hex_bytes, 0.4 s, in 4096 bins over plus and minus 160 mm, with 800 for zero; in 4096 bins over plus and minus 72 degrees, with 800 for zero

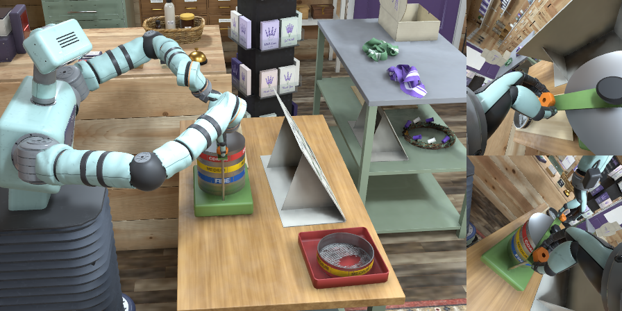R -40 842 1461, -1 100 -1, -11 1 99, 26, tips 12 21 104, 18 60 105, 3 60 105. L -53 842 1658, 0 100 0, -80 0 -60, 26, tips 13 -21 104, 18 -59 105, 3 -60 104. Base. Camera 1847, 0 51 86, 100 1 0

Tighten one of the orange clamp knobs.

7FA8028028017F8D48DBD80A80E7F47FD7F47FB7FE7EF7F57FF8058067F7801D46DE680080080080080C7FB7FF80E802800800800
